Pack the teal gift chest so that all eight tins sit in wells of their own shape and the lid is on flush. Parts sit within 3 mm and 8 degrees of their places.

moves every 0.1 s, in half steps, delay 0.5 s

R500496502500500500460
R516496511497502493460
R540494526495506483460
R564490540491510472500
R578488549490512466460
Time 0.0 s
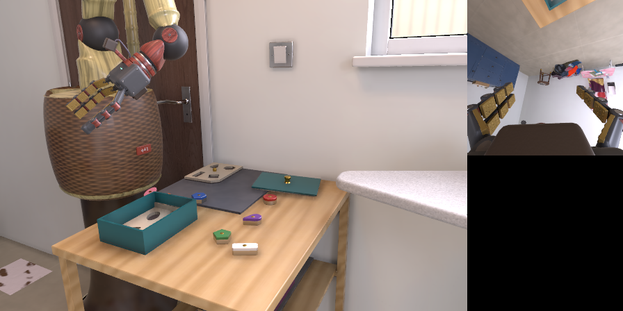C515 R412531449426559467551516416132e430399513

R582488552492514464460
R584488550493514462460
R585490548495514462460
R582490550495516462462
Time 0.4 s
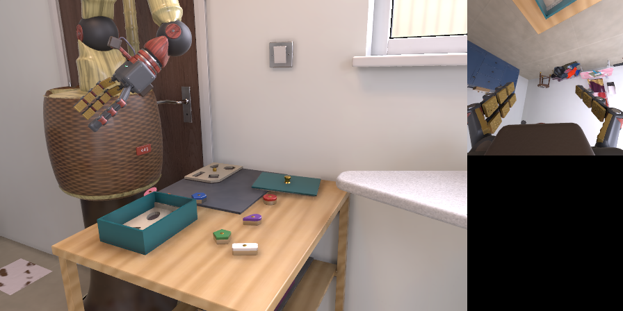C515 R420530453432565467549507413122e430395517

R582490550497518463500
R582490550497518463500
R582490550499518463500
R583492548499518463500
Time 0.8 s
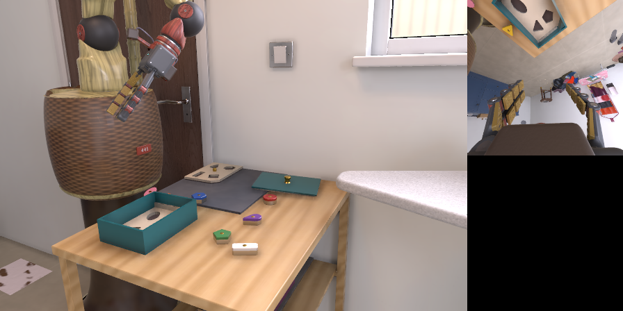C515 R435528462445577467542492410091e429390525

R583490548499518463500
R583492548501518464500
R583490548503520464500
R583492548503520464500
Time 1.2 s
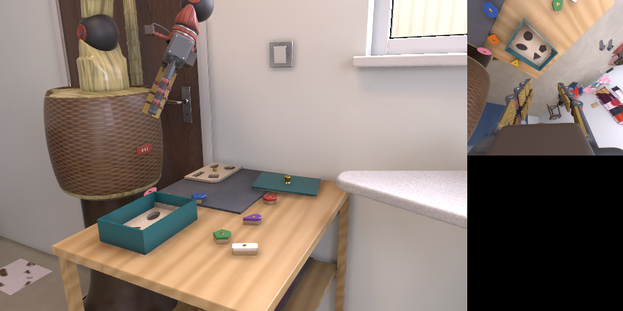C515 R453527472462587470527479406058e427386534

R583492548505520464500
R581492548505518462500
R581492548507518463500
R581492548509520465500
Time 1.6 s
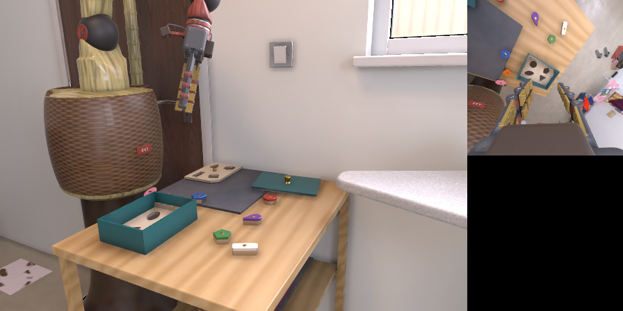C515 R470526482481594472509474404058e425383540

R583492548509520465500
R583492548509520465500
R581494548511518463500
R581492548513518464500
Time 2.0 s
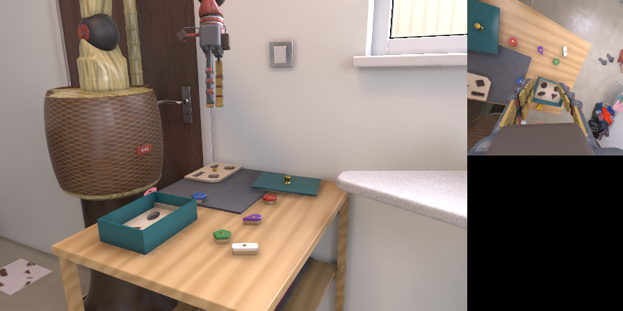C515 R489525493503597476487476404058e424381545

R573494544512518468500
R566494539511516472500
R544496526508510479500
R518496512
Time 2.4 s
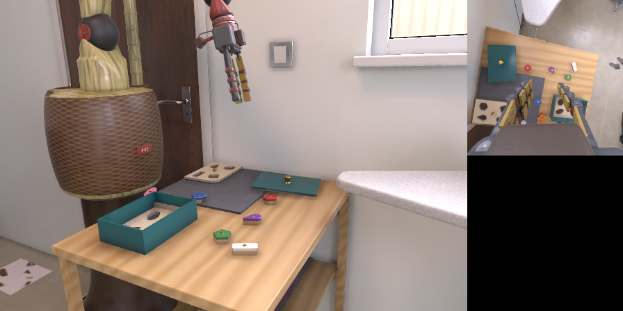C515 R505524501520596479471485405058e425382548

hold
hold
hold
hold
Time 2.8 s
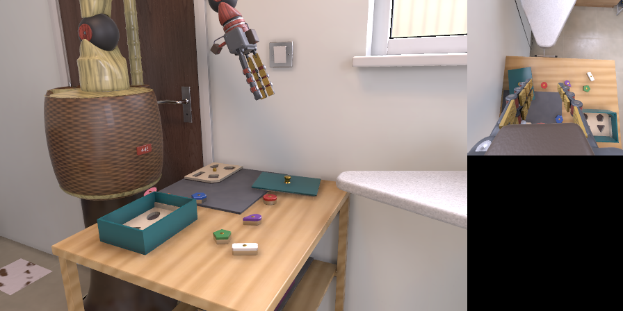C515 R521523510538591482458500409058e428383549

R498496502
R496494501
hold
hold
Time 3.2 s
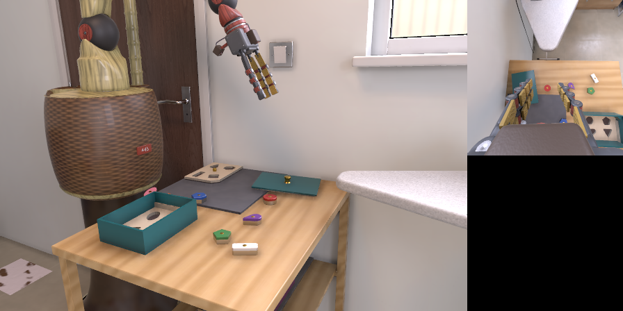C515 R521523510540590483458501409058e428383549

hold
hold
R498500500
R498506500e509512496
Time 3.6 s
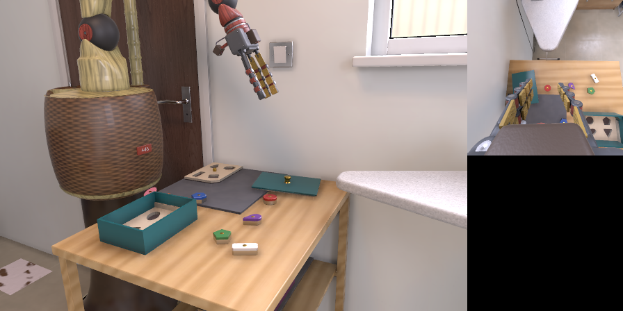C515 R521523511540590483458501409058e427383550

R496516499e507522497
R496528499e507534497
R496536499e509542496
R498544500e513546494
R498542500e511544496
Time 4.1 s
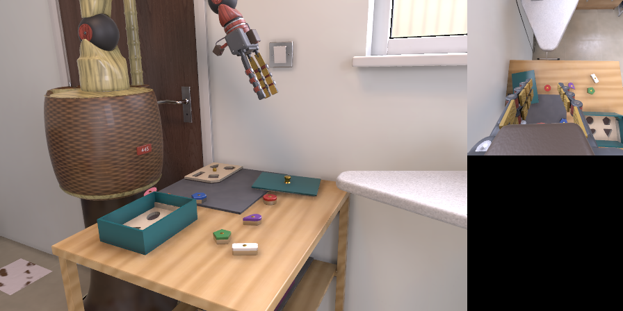C515 R521523511540590483458501409058e427383550

R496538501e509542496
R496532499e505538497
R496530499e505538497
R498532500e507540497
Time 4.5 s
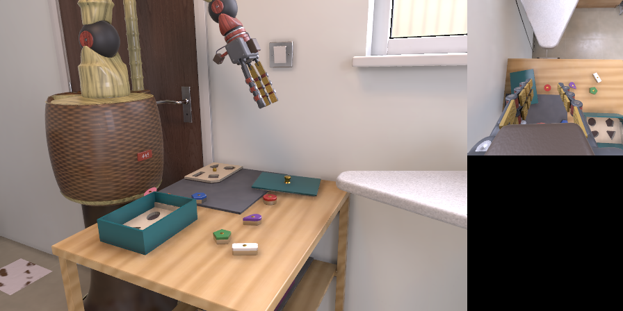C515 R521530511540590483458501409058e428389549

R498534500e507540497
R498534500e507540497
R496532499e505538497
R496532499e507538497
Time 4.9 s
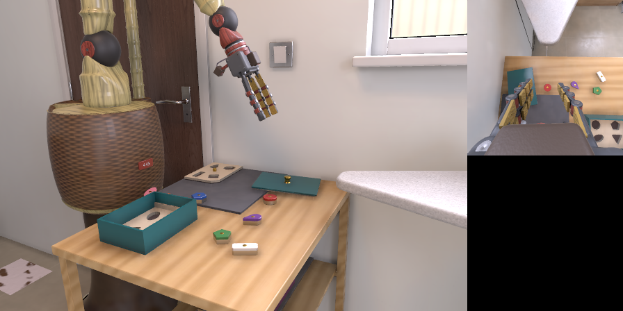C515 R521540511540590483458501409058e429398549

R496530499e507538497
R498530500e505538497
R498532500e505538497
R496532501e505538497
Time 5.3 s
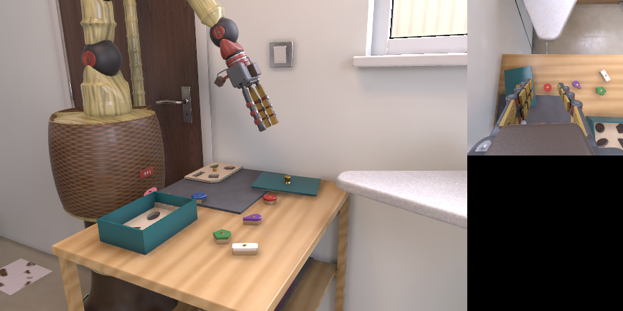C515 R521546511540590483458501409058e429404549

R496532499e507538497
R498530500e505538497
R498532500e507540497
R498532500e507538497
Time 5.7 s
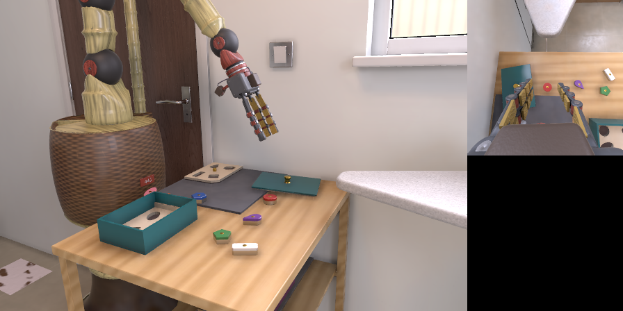C515 R521553510540590483458501409058e429411549

R496530499e505536497
R496528499e505536497
R496530499e505536497
R498530500e507536497
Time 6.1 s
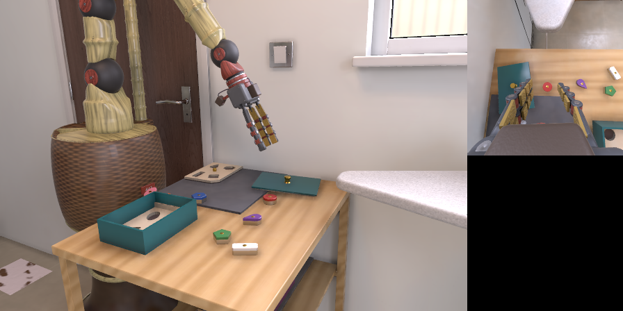C515 R521561511540590483458501409058e429419549

R498528500e507536497
R498528500e504536499
R498530500e505538497
R498532502e507538497
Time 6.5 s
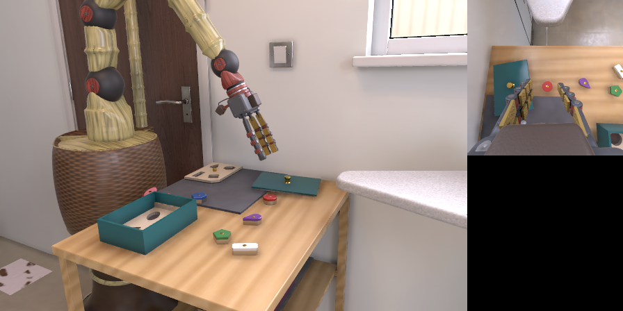C515 R521568511540590483458501409058e428426549

R498530500e507536497
R496526499e502536498
R496520499e498534500
R498510500e500524500
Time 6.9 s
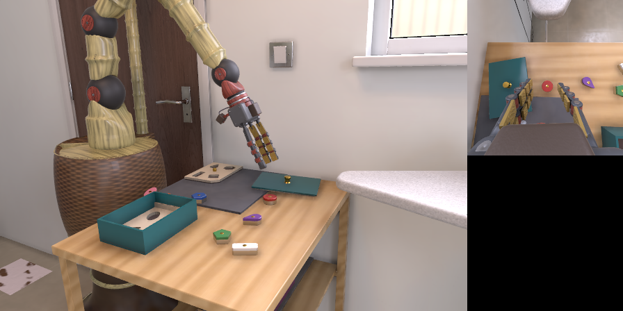C515 R521575510540590483458501409058e428434549

hold
hold
hold
hold
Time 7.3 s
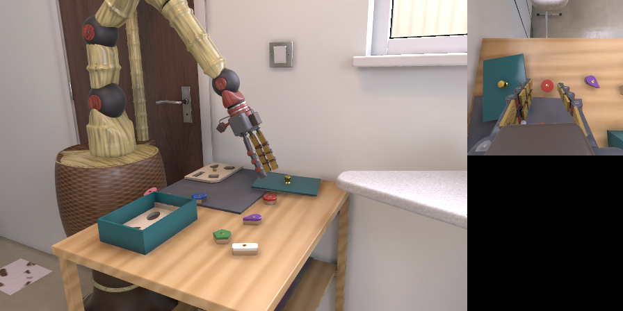C515 R521582511540590483458501409058e428441549

hold
R498506498504500509500
R501516496509498520500
R507526493513498529500
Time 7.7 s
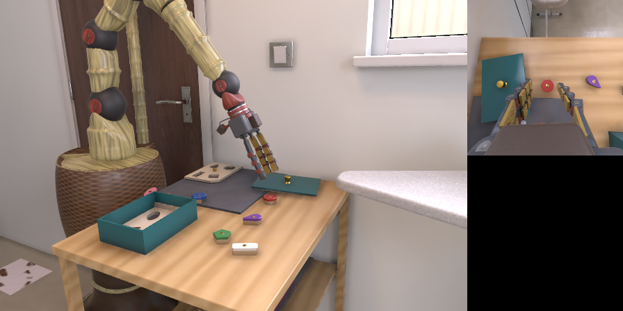C515 R521582511540590483458501409058e427442550

R508532491514498533500
R508534491514496535500
R506534491514496535500
R505534493513498531500
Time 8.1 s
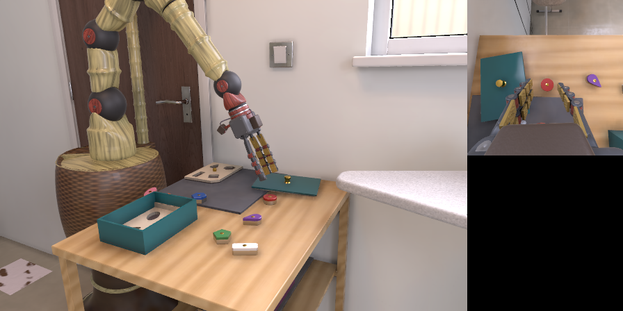C515 R521583510536592485458501409058e429442549

R503536494510498524475
R501534496
R498528500
R496514499
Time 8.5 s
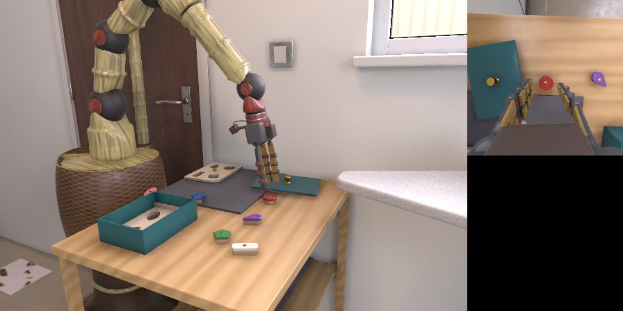C515 R523590509513599495460500408058e441448543

hold
hold
hold
hold
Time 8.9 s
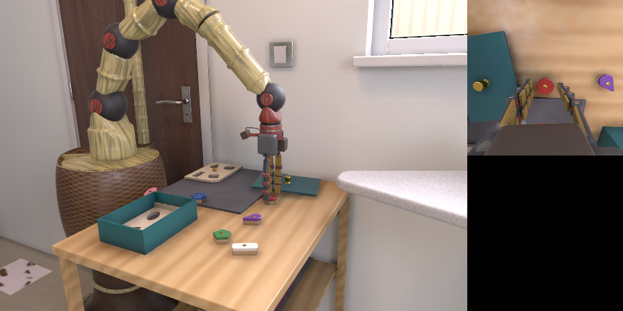C515 R524598508499600501461500408056e452457538

hold
R498470500500500500504
R496442499500502500500
R483412493
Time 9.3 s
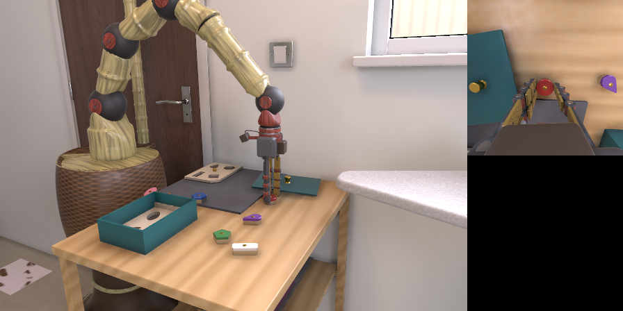C515 R524599508499600500461500408040e453458538

R464408485500502500500
R440420473500504500500
R418444462500504500500
R404466456500504500500
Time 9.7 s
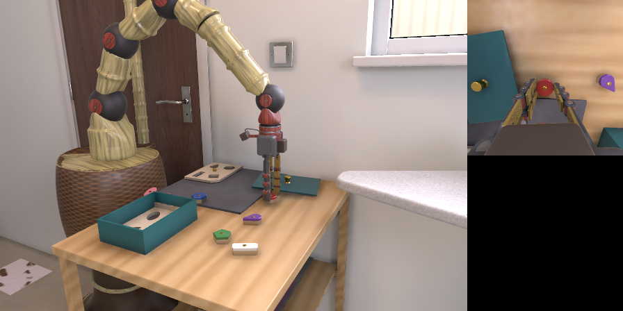C515 R524596508499600500461500408040e453457538

R399478453500504502500
R399490453500504502500
R399494453500504502500
R397498452
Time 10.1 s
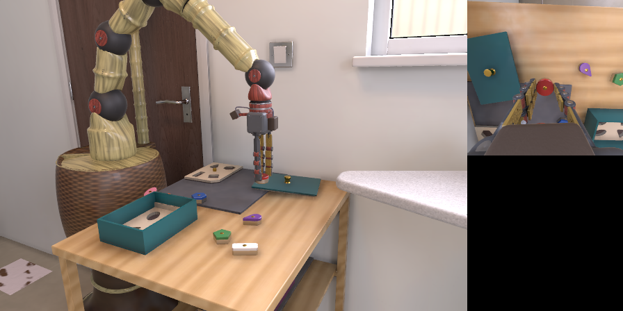C515 R515580504500600500459500409040e441448541

R397498450498504502500
R397498450498504502500
R397498452500504502500
R399502453500504502500
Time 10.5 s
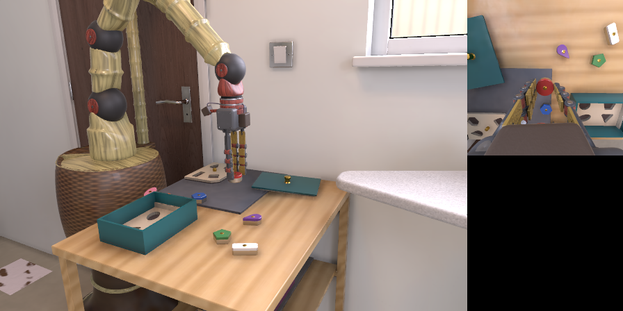C515 R493576493501600500456501410040e425440540

R403508453
R418522462498502502500
R440530473
R468526486
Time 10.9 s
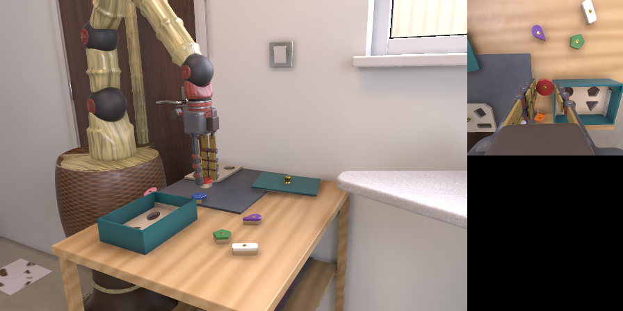C515 R475576485501600500454500411040e417438539

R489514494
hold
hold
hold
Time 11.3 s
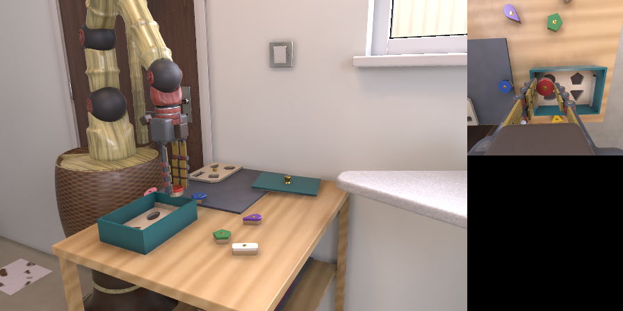C515 R457580476501600500452501412040e410437537

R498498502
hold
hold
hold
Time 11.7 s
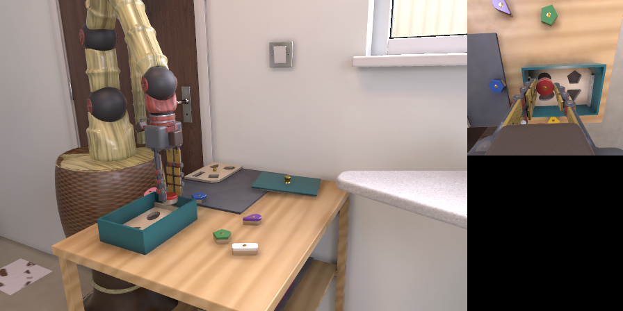C515 R454583475500600499452499412040e410438535

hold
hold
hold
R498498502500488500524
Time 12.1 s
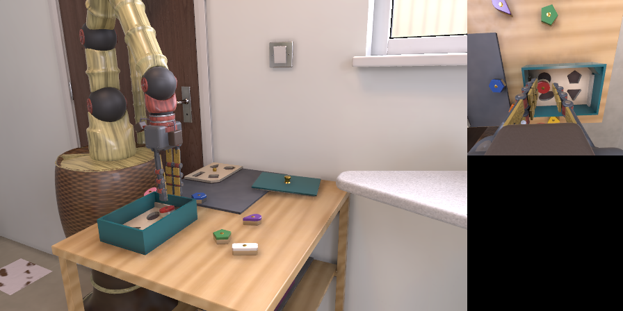C515 R454583475500600499452500412034e410439535

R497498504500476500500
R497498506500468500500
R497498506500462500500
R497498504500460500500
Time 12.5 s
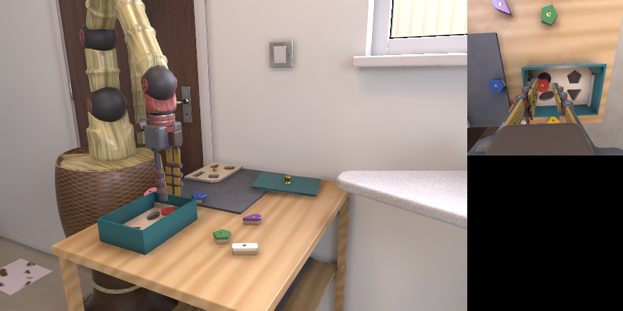C515 R454583475500600499452500412034e410439535

R497500504500460500500
R497500504500460500500
R497500506500460500500
R497498506500462500500
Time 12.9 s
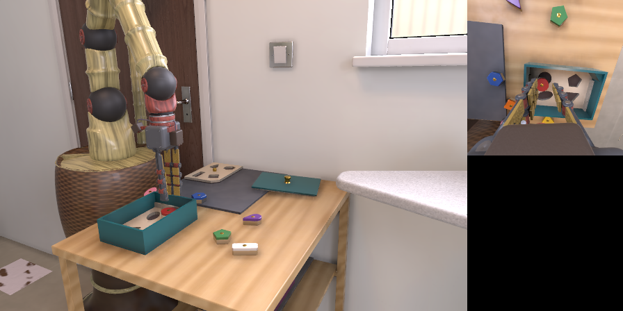C515 R454583475500600500468500405034e410438535

R495498505500462500500
R495498505500460500500
R497500506500460500500
R497500504500460500500
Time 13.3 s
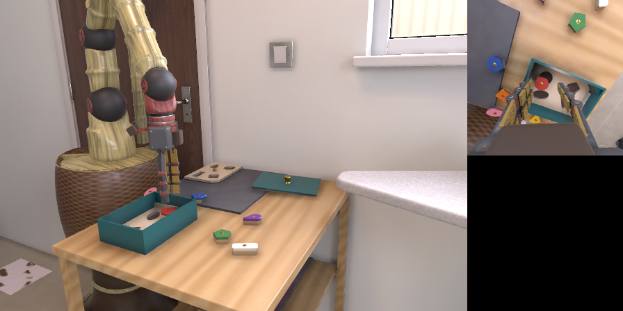C515 R454583476500600500497500400058e410439535

R497500504500462500500
R497498506500462500500
R497498506500460500500
R497498506500460500500
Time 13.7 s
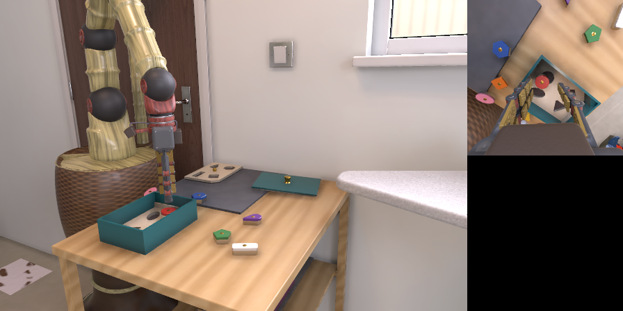C515 R453584477500600500528500404058e410438535

R497500504500460500500
R497500504500462500500
R497500504500462500500
R497498506500466500500
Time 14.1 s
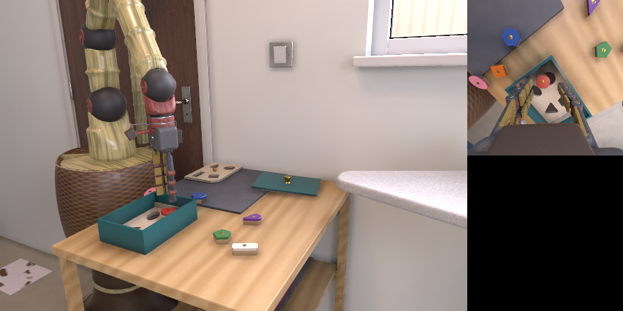C515 R453584478500600500551500414058e410438535

R497498504500472500500
R498498502500482500500
hold
hold
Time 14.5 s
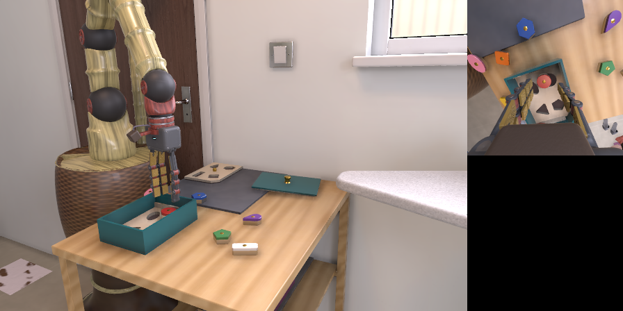C515 R452585478500600500573500431058e410438536

R498516502500500498500
R498534502
R498540502
R500534500498498500475
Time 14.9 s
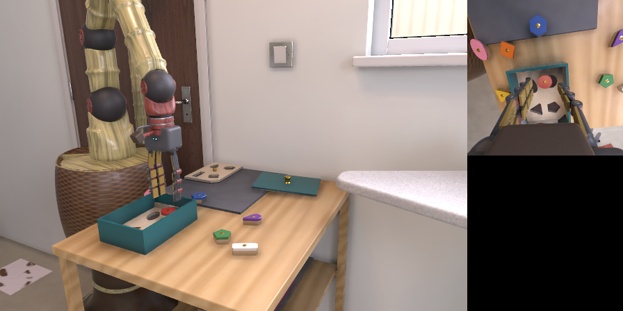C515 R452585479499600500584500445058e410438536

R497528504
R497522504
R498512502
hold
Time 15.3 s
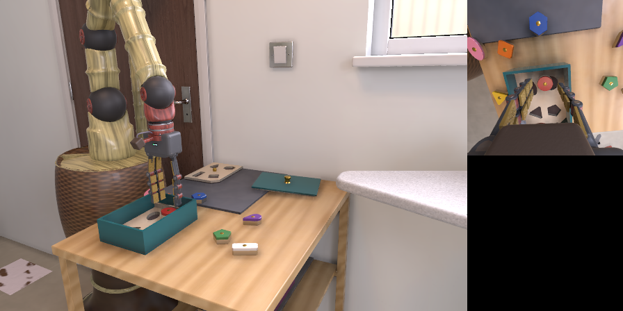C515 R452590479500600500584500445058e411440534

hold
hold
hold
hold
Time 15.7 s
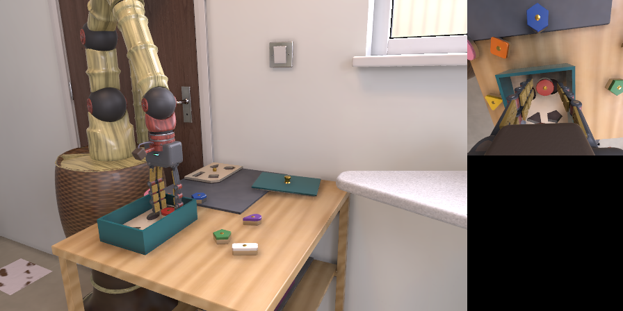C515 R452596479500600500584500446053e414443530

R500472502500500500504
R500448502
R500432500
R498438502500502500500
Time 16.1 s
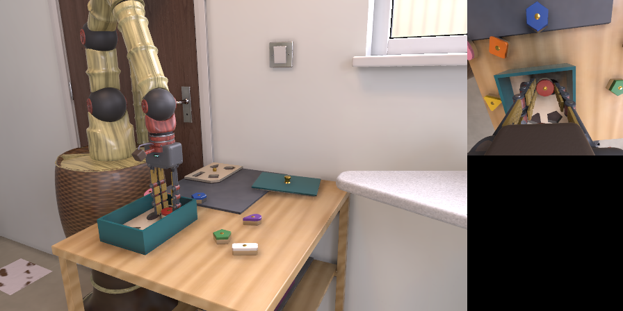C515 R452596479500600500584500446040e414443530

R500460498502512500500
R500484498502524500500
R503496496500534500500
R500496498500538500500
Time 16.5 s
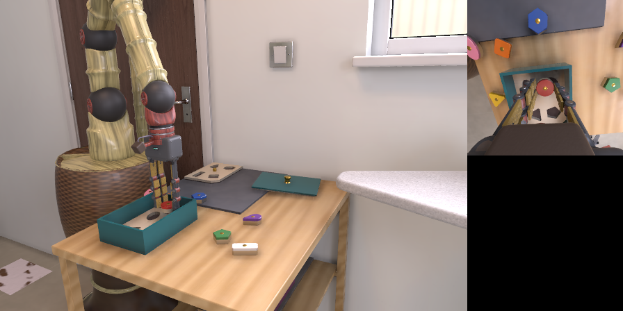C515 R452590479500600499584500446040e412441533

R500494498500540500500
R500496498500540500500
R500496498500538500500
R500496498500538500500
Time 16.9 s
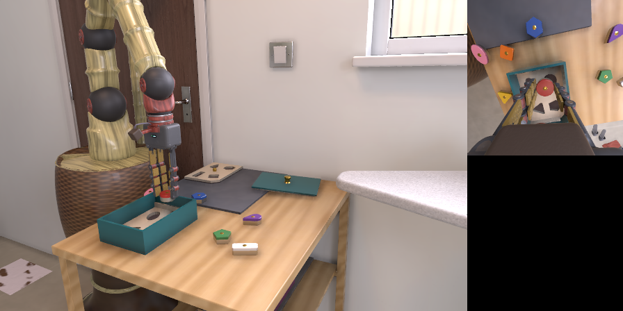C515 R452583479500600500578500437040e409438537

R500496498500540500500
R500496498500540500500
R502496498500540500500
R502496498500540500500
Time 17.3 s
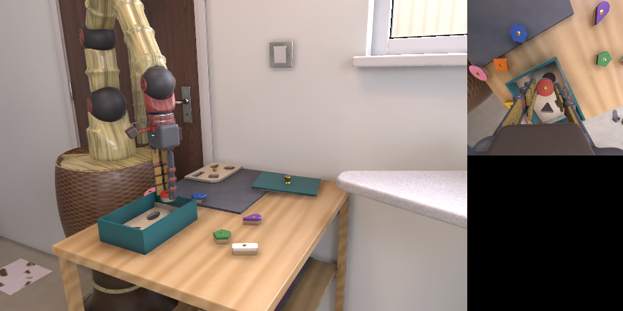C515 R453583478500600500557500418040e409438536

R500496498500538500500
R500496498500538500500
R500494498500540500500
R500496498500540500500
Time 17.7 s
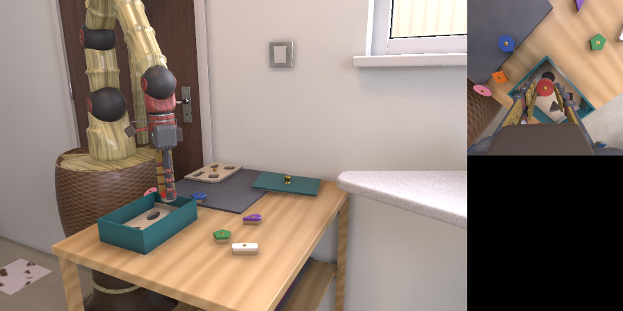C515 R453583477500600500531500405040e409438536

R500496498500538500500
R502496498500538500500
R502494498500540500500
R500494498500540500500
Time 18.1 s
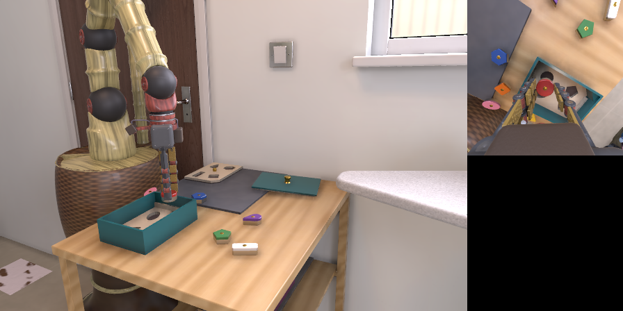C515 R454582477500600500500500400040e410438536

R500496498500536500500
R500496498500530500500
R500500500500518500500
R498502502
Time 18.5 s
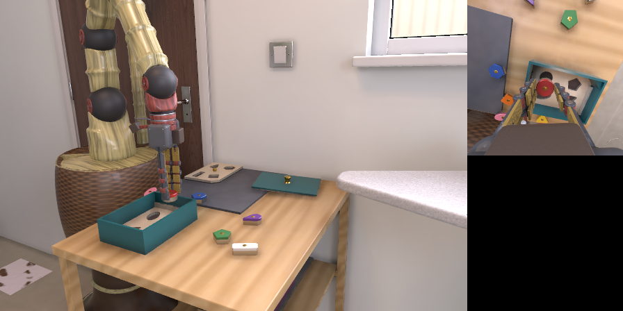C515 R454582476500600500476500403040e410438535

hold
hold
hold
R498520500498502500500
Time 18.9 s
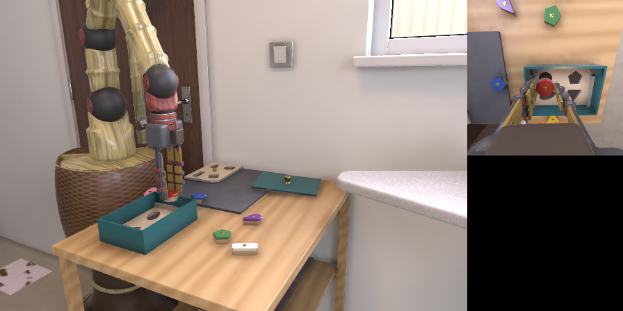C515 R455582475500600500452500412040e410438535

R498544500
R498560500
R500556500
R498542502
R498526502498500500514
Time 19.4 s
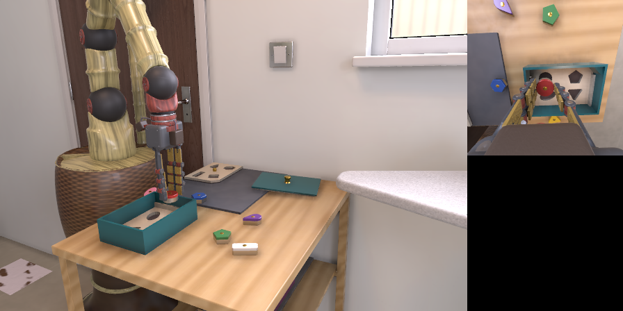C515 R455582476500600500452500412040e411439535

R498512502500500500506
R500510502
hold
hold
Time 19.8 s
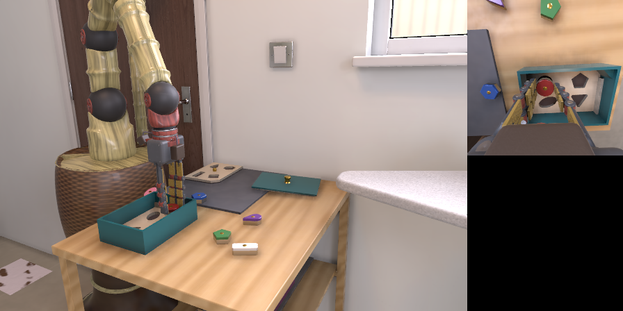C515 R455593475499600500451500413040e415443529

hold
R498496502
hold
hold
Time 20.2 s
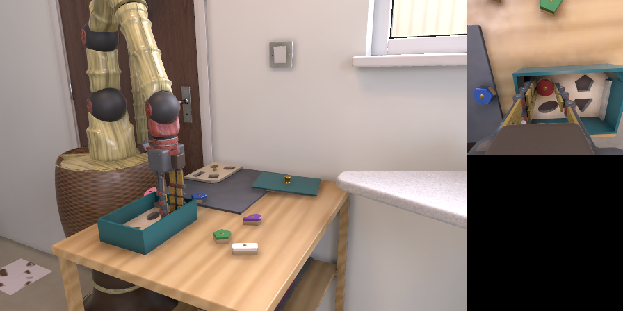C515 R454598475499600500451500413040e417445526

R498468502
R496436501498500500500
R486410508496502499500
R468408517493508497510
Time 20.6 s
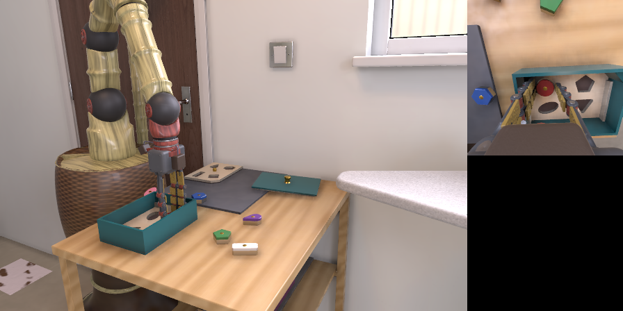C515 R455598475499600500451500413046e417445526

R438432527487516494500
R411464538481522490500
R398494546479524490500
R397506548478526490500
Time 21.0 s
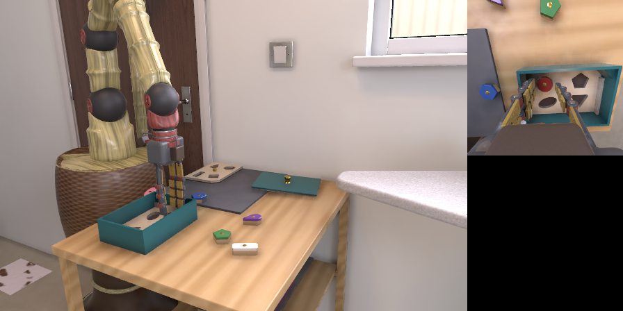C515 R454590475500600499451499413046e414442530

R397512548478526488500
R400512545480526486500
R413512539482522488500e460510586
R432510528487516492500
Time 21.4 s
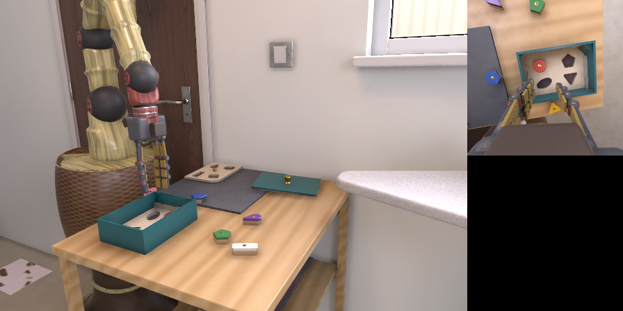C515 R441579481505599488441493419053e400434547

R460506517493508497500
R483498503
hold
hold
